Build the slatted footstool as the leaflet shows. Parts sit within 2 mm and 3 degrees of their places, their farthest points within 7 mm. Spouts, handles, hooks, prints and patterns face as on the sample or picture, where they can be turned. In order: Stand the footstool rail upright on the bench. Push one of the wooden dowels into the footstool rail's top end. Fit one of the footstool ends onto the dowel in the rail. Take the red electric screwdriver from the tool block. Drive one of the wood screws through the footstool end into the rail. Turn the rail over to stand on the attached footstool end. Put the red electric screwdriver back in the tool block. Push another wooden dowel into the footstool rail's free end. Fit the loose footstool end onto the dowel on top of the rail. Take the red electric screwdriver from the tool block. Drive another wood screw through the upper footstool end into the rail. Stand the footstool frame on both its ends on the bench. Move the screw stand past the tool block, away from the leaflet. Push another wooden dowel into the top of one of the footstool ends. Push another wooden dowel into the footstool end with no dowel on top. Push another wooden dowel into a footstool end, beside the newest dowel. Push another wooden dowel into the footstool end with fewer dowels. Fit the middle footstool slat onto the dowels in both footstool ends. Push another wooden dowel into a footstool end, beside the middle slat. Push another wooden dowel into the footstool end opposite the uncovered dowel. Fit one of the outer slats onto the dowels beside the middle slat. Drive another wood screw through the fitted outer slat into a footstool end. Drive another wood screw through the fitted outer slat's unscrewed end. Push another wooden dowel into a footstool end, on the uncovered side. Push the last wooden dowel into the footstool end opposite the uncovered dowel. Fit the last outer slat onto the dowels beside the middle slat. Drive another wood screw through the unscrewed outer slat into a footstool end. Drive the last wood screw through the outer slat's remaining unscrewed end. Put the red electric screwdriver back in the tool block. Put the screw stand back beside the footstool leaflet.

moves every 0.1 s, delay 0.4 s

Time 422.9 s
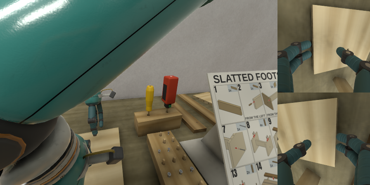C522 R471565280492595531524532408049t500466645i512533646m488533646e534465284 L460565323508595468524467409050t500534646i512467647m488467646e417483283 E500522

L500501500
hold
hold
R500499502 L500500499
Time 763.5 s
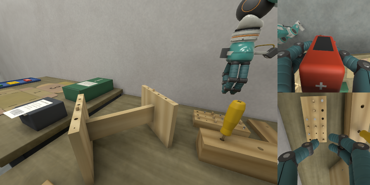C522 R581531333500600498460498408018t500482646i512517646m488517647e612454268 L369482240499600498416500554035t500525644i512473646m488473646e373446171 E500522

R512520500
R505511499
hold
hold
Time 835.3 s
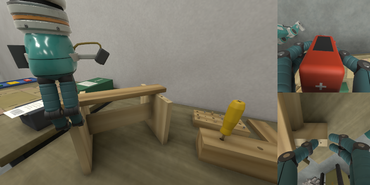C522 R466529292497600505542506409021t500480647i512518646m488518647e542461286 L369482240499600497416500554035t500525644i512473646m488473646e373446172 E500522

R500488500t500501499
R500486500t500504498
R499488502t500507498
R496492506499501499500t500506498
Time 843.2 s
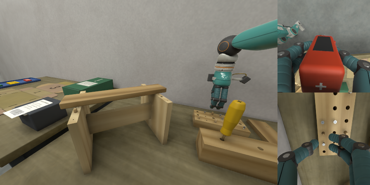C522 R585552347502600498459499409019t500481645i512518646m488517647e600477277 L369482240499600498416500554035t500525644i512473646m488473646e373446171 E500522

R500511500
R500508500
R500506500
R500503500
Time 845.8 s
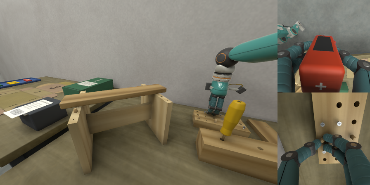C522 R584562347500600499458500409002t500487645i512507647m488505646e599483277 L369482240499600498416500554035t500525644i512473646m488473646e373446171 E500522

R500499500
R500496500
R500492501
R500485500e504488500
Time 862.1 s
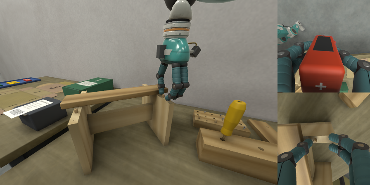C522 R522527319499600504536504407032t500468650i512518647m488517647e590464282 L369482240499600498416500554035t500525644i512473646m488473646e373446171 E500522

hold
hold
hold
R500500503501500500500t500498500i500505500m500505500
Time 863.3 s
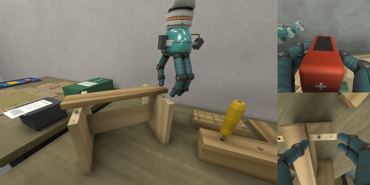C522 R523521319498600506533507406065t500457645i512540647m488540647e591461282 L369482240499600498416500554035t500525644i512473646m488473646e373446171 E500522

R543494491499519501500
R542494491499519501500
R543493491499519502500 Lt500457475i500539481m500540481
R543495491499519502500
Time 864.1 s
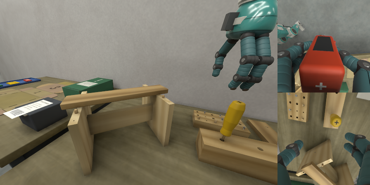C522 R559513312496600506478505403083t500449645i512550647m488550647e618455262 L369482240499600498416500554035t500525644i512473646m488473646e373446171 E500522

R543500491499519501500
R543500491499519501500
R544500491499519501500
R544500491499520501500
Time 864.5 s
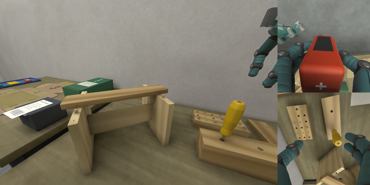C522 R578511308496600505451502413083t500449645i512550647m488550647e628452249 L369482240499600498416500554035t500525644i512473646m488473646e373446171 E500522

R543501491498519501500
R542502491498519501500
R541505491499519501500
R537512492499519500500
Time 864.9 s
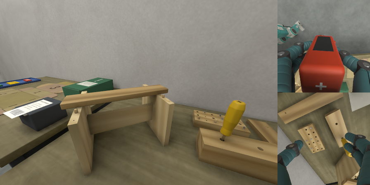C522 R597511304495600505428500431083t500449645i512550647m488550647e634450236 L369482240499600498416500554035t500525644i512473646m488473646e373446171 E500522

R533519493499519500500
R528527494499519501500
R525533494499519501500
R525536494498519501500
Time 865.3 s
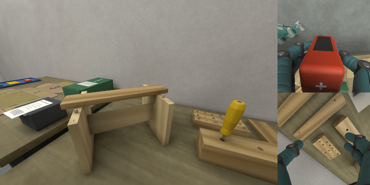C522 R615513300495600504411497454083t500449645i512550647m488550647e636449226 L369482240499600498416500554035t500525644i512473646m488473646e373446171 E500522

R525537495499519500500
R523537495499519500500
R523537495499519501500
R524536495499519501500
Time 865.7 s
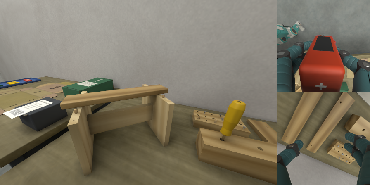C522 R627525298494600504402495482083t500449645i512550647m488550647e637450222 L369482240499600498416500554035t500525644i512473646m488473646e373446171 E500522

R525537494499519500500e500510509
R523537495499519500500
R523535496499518501500
R519530495499515501500
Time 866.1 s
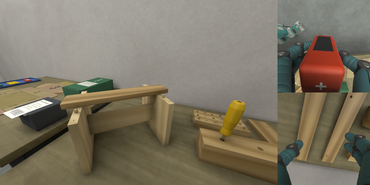C522 R636539296494600503400494507083t500449645i512550647m488550647e638454224 L369482240499600498416500554035t500525644i512473646m488473646e373446171 E500522

R515521497500511500500
R508512498500507500500
hold
hold
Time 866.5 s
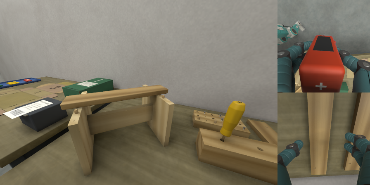C522 R648557293493600503408493538083t500449645i512550647m488550647e638460228 L369483240499600497416500554035t500525644i512473646m488473646e373446171 E500522

hold
hold
hold
R500499500
R500498500
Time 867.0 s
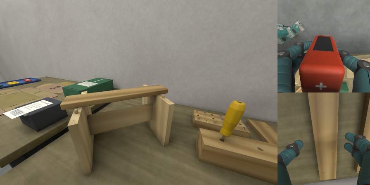C522 R650562293493600503411493546083t500449645i512550647m488550647e638463229 L369483240499600498416500554035t500525644i512473646m488473646e373446171 E500522

hold
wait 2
R499506504500499500500
R499512507
R499517507
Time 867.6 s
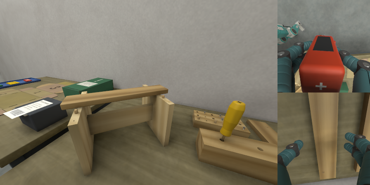C522 R650561293493600503411493546083t500449645i512550647m488550647e638463229 L369483240499600498416500554035t500525644i512473646m488473646e373446171 E500522

R499518505500499499500
R499515503
R500512501
R500509500
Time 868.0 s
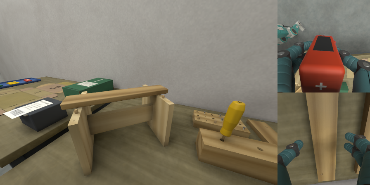C522 R650564294493600503411493545083t500449645i512550647m488550647e638465231 L369483240499600498416500554035t500525644i512473646m488473646e373446171 E500522

R500506500
hold
R500501500
hold
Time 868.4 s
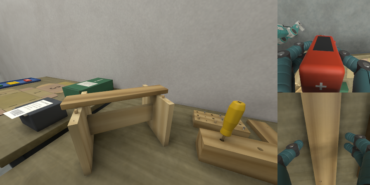C522 R650571296494600503410493544083t500449645i512550647m488550647e637469234 L369483240499600498416500554035t500525644i512473646m488473646e373446171 E500522

hold
Rt500511500i500492500m500492500
Rt500514500i500489500m500489500
Rt500513500i500489500m500489500
Rt500508500i500488500m500488500
Rt500510500i500488500m500488500
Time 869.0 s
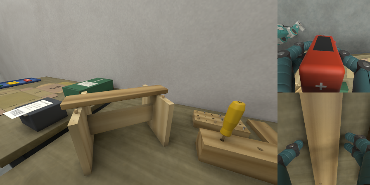C522 R650572296494600503410493544083t500449645i512550647m488550647e637470234 L369483240499600498416500554035t500525644i512473646m488473646e373446171 E500522

Rt500504499i500497499m500497499
Rt500523494i500484497m500485497
Rt500541483i500470491m500470491
Rt500549475i500461486m500462486
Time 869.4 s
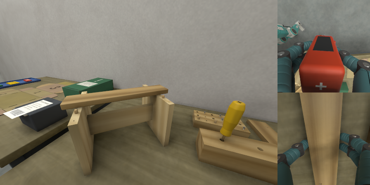C522 R650572296494600503410493544057t500462646i512537647m488537647e637470234 L369483240499600498416500554035t500525644i512473646m488473646e373446171 E500522

Rt500547476
Rt500548475i500458484m500458484
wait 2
R500495500
R500490500
R501483500
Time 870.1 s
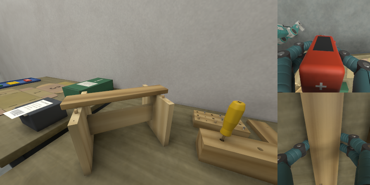C522 R650572296494600503410493544053t500466644i512536647m488536646e637471234 L369483240499600498416500554035t500525644i512473646m488473646e373446171 E500522

R500476500500501500500
R500466500500502500500
R500457500500503501500e501475489
R500451500500504501500
R500448500500505500500
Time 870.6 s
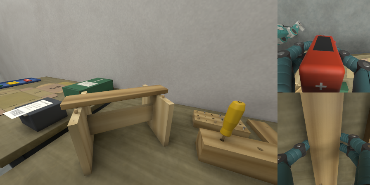C522 R650569296494600503410493544053t500466644i512536647m488536646e637468233 L369483240499600498416500554035t500525644i512473646m488473646e373446171 E500522

R500447499499504500500
R500446500500504500500
R500446500500505500500
R500446500500505500500
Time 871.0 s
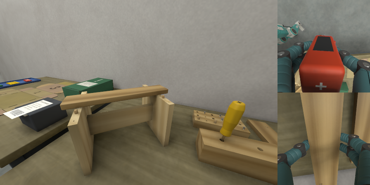C522 R650551296494600504413493548053t500466644i512536647m488536646e638459228 L369483240499600498416500554035t500525644i512473646m488473646e373446171 E500522

R500447500500504500500
R499448500500504500500
R494449501499505501500
R486453501499506501500
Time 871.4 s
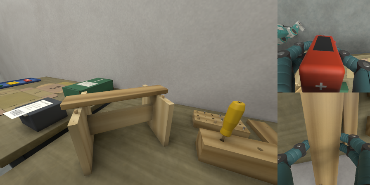C522 R650528296494600504416493554053t500466644i512536647m488536646e638451222 L369483240499600497416500554035t500525644i512473646m488473646e373446171 E500522

R470467502500505500500
R456483502500505500500
R448494502500505500500
R447499502500504500500
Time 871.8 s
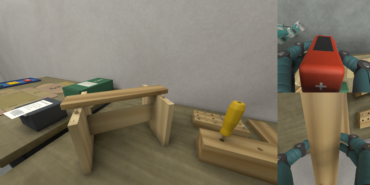C522 R649505296494600504420493559053t500466644i512536647m488536646e637447220 L369483240499600497416500554035t500525644i512473646m488473646e373446171 E500522

R447500502500504500500
R446499502500505501500
R447499502500505501500
R447500502500504501500e495498518 Le501500500
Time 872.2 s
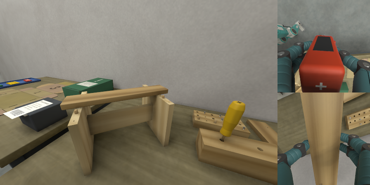C522 R632495296495600504425493566052t500466644i512536647m488536646e637446219 L369483240499600497416500554035t500525644i512473646m488473646e373446171 E500522

R447500502500504500500
R447499502501505500500
R447498502501505501500
R448499502500504501500
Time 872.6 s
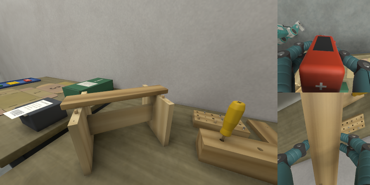C522 R612495297495600505429493570052t500466644i512536647m488536646e636446224 L369483240499600497416500554035t500525644i512473646m488473646e373446171 E500522

R447499502500504501500
R447500502500505500500e481497535
R446499502500505500500
R448499502500504500500
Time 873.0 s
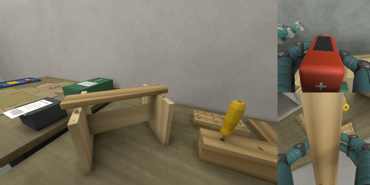C522 R585495298496600506434493575052t500466644i512536647m488536646e633445234 L369482240499600498416500554035t500525644i512473646m488473646e373446171 E500522

R447500502500504501500
R448499503500505501500
R447498502500505501500e463494533
R447499502501504500500e461493530
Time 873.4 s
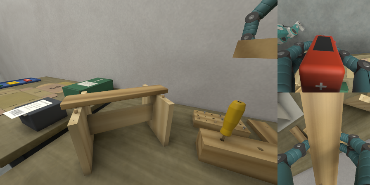C522 R562495299496600506440493579052t500466644i512536647m488536646e624445250 L369482240499600498416500554035t500525644i512473646m488473646e373446171 E500522

R447501502501504500500e459495528
R448503502500505501500e457497525
R449509502500505501500
R450514502501504501500
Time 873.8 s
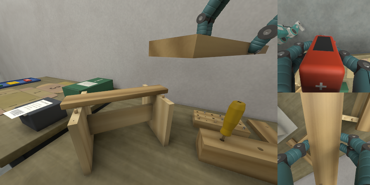C522 R539495299496600505445493583052t500466644i512536647m488536646e610444266 L369482240499600497416500554035t500525644i512473646m488473646e373446171 E500522

R452521502501504500500
R454524501500504500500
R454525501500504501500
R454525502501505501500e457510509
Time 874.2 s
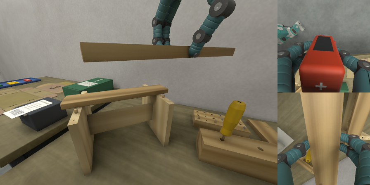C522 R516497300496600506451493587052t500466644i512536647m488536646e591443277 L369482240499600498416500554035t500525644i512473646m488473646e373446171 E500522

R454525502501505501500e454510506
R456523502501504501500
R463520501500503500500
R473515500500502500500
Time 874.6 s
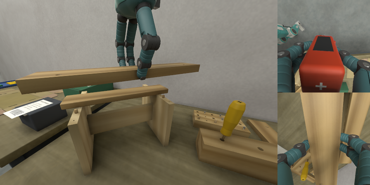C522 R495507301497600506457493590052t500466644i512536647m488536646e571448285 L369482240499600497416500554035t500525644i512473646m488473646e373446171 E500522

R486507500501501501500
hold
hold
R500499500
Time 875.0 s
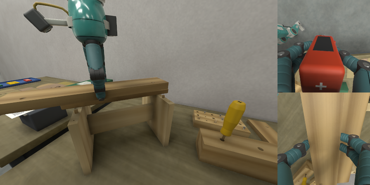C522 R476518301497600507463493592052t500466644i512536647m488536646e552453286 L369482240499600498416500554035t500525644i512473646m488473646e373446171 E500522

R501499501
R507500502
R516501504
R524502507499501500500
